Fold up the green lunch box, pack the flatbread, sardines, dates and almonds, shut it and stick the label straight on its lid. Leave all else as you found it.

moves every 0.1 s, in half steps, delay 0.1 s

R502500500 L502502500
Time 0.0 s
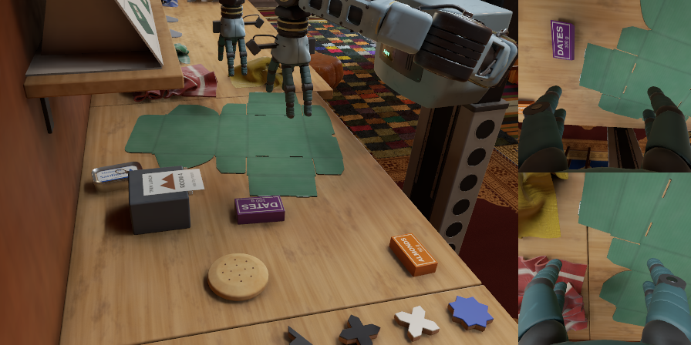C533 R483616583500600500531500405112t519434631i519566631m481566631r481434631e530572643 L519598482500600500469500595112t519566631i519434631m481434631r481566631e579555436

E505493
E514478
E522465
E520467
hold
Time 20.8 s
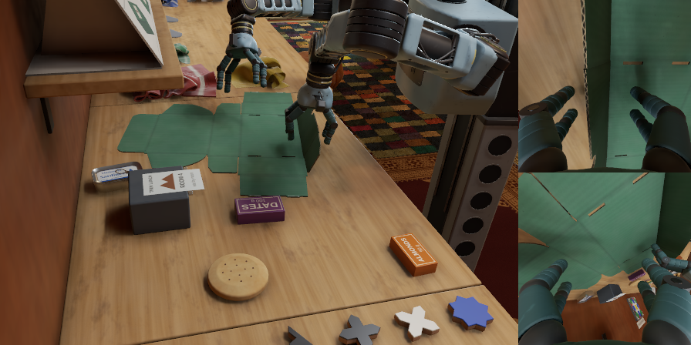C533 R491621556502578438586467461100t519442631i519558631m481558631r481442631e552586637 L535637518490599500401490497075t519542631i519452631m481452631r481546631e551552449

R482470559451526466500 Lt500495500i500505500m500505500r500494500
R482470559453524466500 Lt500495500i500505500m500505500r500495500
R480470559451522464500 Lt500495500i500505500m500505500r500495500
R478472561451520462500e506518502 Lt500495500i500505500m500505500r500495500
R470478563451516460500 Lt500495500i500505500m500505500r500495500
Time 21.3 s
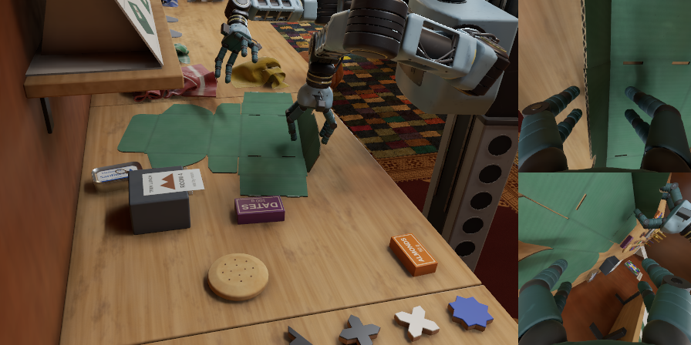C533 R487613568502551414565434463100t519442631i519558631m481558631r481442631e557592642 L535637518490599500401490497060t519535631i519459631m481459631r481538631e551552449

R458494563459512467500 Lt500495500i500505500m500505500r500495500
R442518554473506477500 Lt500495500i500505500m500505500r500495500
R434538546484504487500 Lt500495500i500505500m500505500r500495500
R453534526 Lt500495500i500505500m500505500r500495500
R478520509 Lt500495500i500505500m500505500r500495500
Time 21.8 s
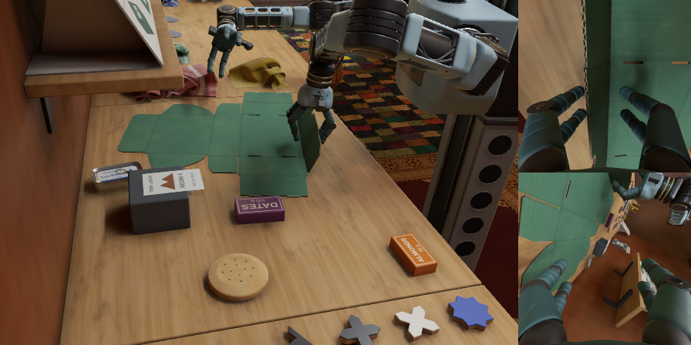C533 R476612583502522402543412482100t519442631i519558631m481558631r481442631e551595633 L535637518490599499401490497045t519527631i519466631m481466631r481531631e551552449

Lt500495500i500505500m500505500r500495500
Lt500495500i500505500m500505500r500495500
R500502498500500500500 Lt500495500i500505500m500505500r500495500
Lt500495500i500505500m500505500r500495500
Lt500495500i500505500m500505500r500495500
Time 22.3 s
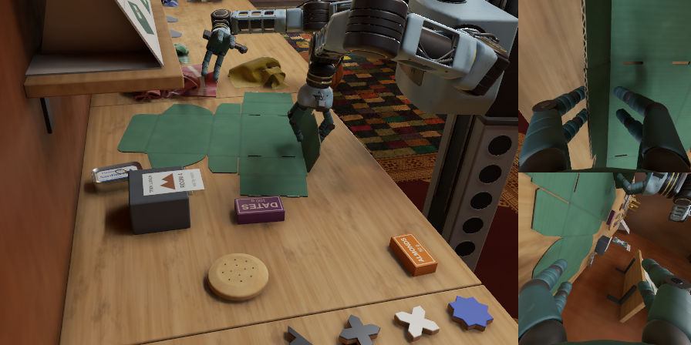C533 R473614584502521402542411482100t519442631i519558631m481558631r481442631e547594627 L535637518490599500401490497031t519519631i519473631m481473631r481524631e551552449

Lt500495500i500505500m500505500r500495500
Lt500495500i500505500m500505500r500495500
Lt500495500i500505500m500505500r500495500
Lt500495500i500505500m500505500r500495500
Lt500495500i500505500m500505500r500495500
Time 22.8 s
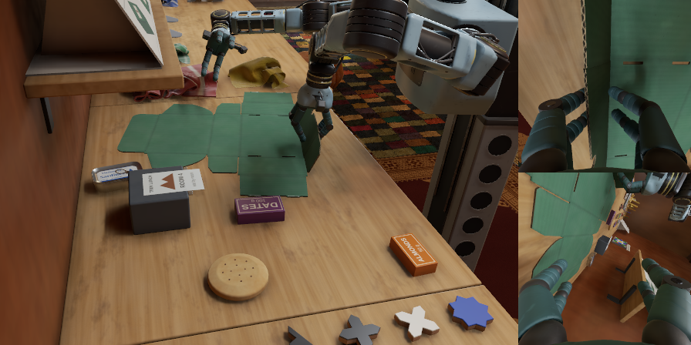C533 R473614584502520402542411482100t519442631i519558631m481558631r481442631e547594627 L535637518490600500401490497016t519512631i519480631m481480631r481517631e551552449

R504502500 L504500498t500495500i500505500m500505500r500495500
Lt500495500i500505500m500505500r500495500
Li500505500m500505500r500495500
R504500498 Li500505500m500505500r500495500
Lt500499500i500505500m500502500r500495500
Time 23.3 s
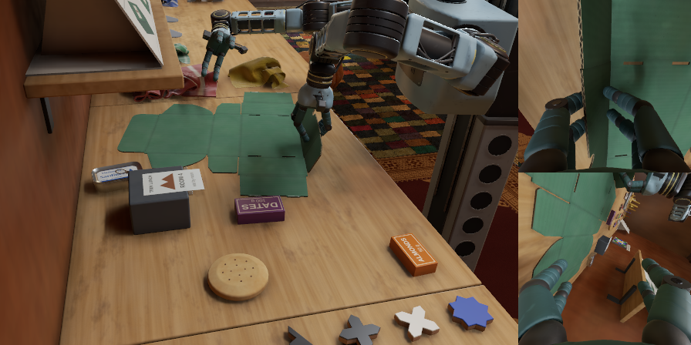C533 R473614584502520402542411482100t519442631i519558631m481558631r481442631e547594627 L535637518490599500401490497003t519505631i519486631m481486631r481510631e551552449

L502502500i500499500m500499500r500495500
Lt500492496i500510495m500511495r500491495
L502502500t500484492i500522489m500522489r500481489
Lt500479487i500531481m500531481r500474481
Lm500530482r500476483
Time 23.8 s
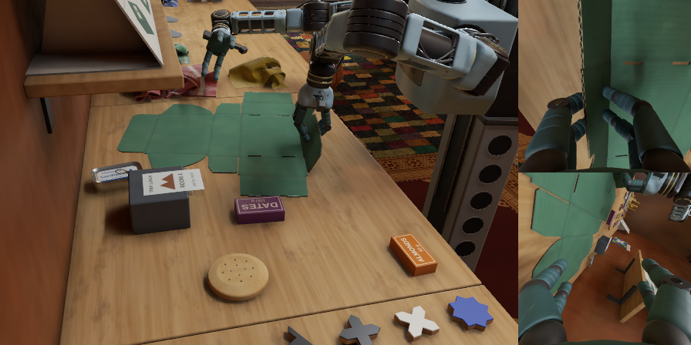C533 R473614584502520402542411482100t519442631i519558631m481558631r481442631e547594627 L535637518490599500401490497000t519504631i519489631m481489631r481504630e551552449

Li500529482m500529483r500477484
hold
hold
L498476492510500496500
L495450484520500491500
L491432478526500487500
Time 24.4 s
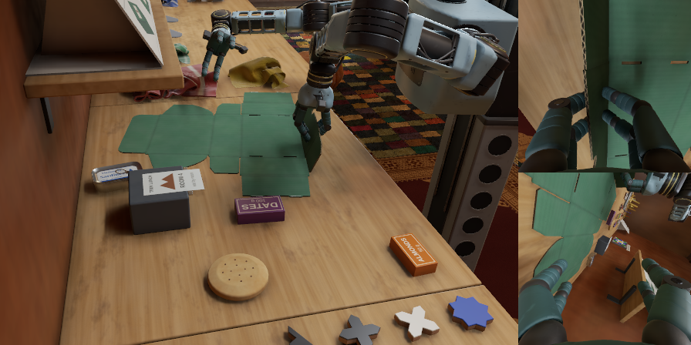C533 R473614584502520402542411482100t519442631i519558631m481558631r481442631e547594627 L535636518490600501400490497000t519503630i519490630m481490630r481503629e552552448

R500504496 L489428476529500485500
R491516480 L489426478529500483500
R481528461 L489430480529500485500
R482532441 L493452484520500489500
R488530432 Le517500483
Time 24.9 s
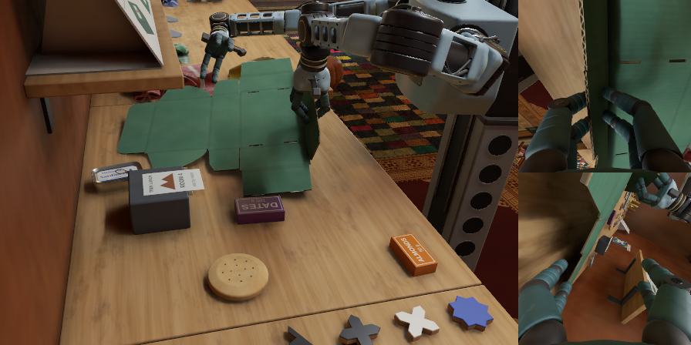C533 R471616581502520402542411483100t519442631i519558631m481558631r481442631e545594623 L533621514501598520400502497000t519503630i519490630m481490630r481503629e561554433

R495526428
R501522428 L502504502500500500500
R503520426 L506526508492500506500
R505518428 L509548514482500511500
R504514450 L513566520475500515500
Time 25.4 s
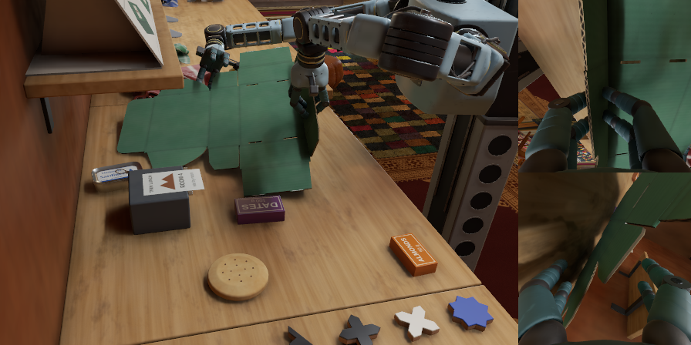C533 R470622566503520402542411482100t519442631i519558631m481558631r481442631e544598618 L533619513503597524400504497000t519503630i519490630m481490630r481503629e563554431

R503510474 L515572523473500515500
R502506492 L515574523473500515500
R502506498 L515570521473500515500r500478486
L511550514480500511500
hold
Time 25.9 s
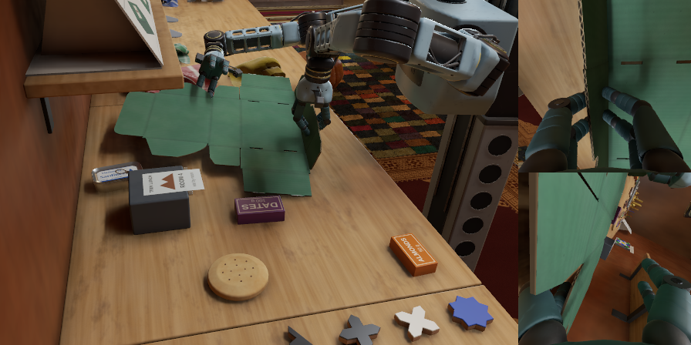C533 R470624559502520402542411483100t519442631i519558631m481558631r481442631e544600617 L535634517492600505400492497000t519503630i519490630m481491630r481504629e554552445

hold
hold
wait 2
Lt500490495i500516492m500515493r500487493
Lt500501500i500501500m500499500r500499500
Lt500502500i500498500m500498500r500502500
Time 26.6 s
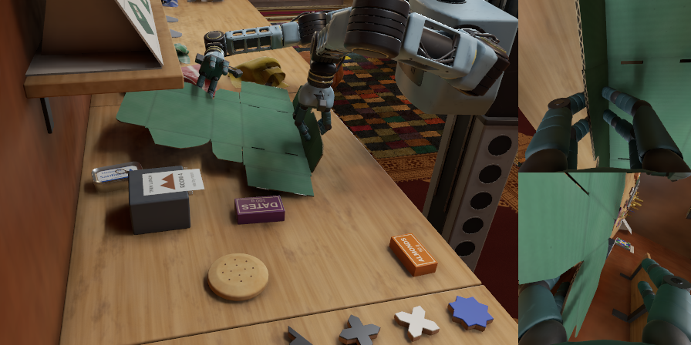C533 R470624559502520402542411482100t519442631i519558631m481558631r481442631e544600617 L535637518489599500401489497000t519503630i519489630m481491630r481504629e552551449

Lt500504500i500496500m500496500r500504500
Rr500501500 Lt500513500i500490499m500490500r500511500
Lt500525500i500476499m500475499r500527500
Lt500526501i500473500m500473500r500530501
Lt500522500i500482500m500482500r500523501
